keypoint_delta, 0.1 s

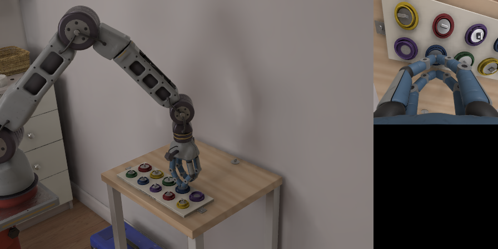R -39 797 1330, 1 100 0, -84 0 55, 0, tips 19 -6 146, 18 7 147, -18 4 145, -18 -5 145. Base. Camera 1634, -2 41 91, 100 5 0

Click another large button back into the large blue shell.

R500513500t500527483i501460471m500465474r500535474 B500500500
